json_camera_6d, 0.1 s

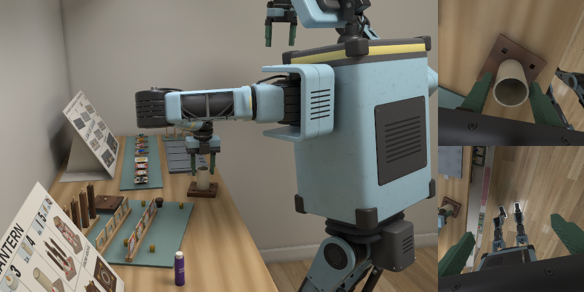R 227 -382 1440, -1 95 32, 80 -18 57, 110. L -55 86 1333, -1 94 33, 98 -5 19, 53. Base. Camera 578, 1 -95 -31
{"right": {"position": [0.227, -0.382, 1.440], "rotation": [-0.600, -0.261, 0.756, 0.800, -0.179, 0.573], "gripper": 0.110}, "left": {"position": [-0.055, 0.086, 1.333], "rotation": [-0.200, -0.323, 0.925, 0.980, -0.053, 0.193], "gripper": 0.053}, "base": [0.000, 0.000, 0.000]}

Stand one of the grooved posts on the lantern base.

{"right": {"position": [0.228, -0.382, 1.440], "rotation": [-0.600, -0.261, 0.756, 0.800, -0.179, 0.573], "gripper": 0.110}, "left": {"position": [-0.056, 0.063, 1.324], "rotation": [-0.200, -0.322, 0.925, 0.980, -0.053, 0.193], "gripper": 0.053}, "base": [0.000, 0.000, 0.000]}
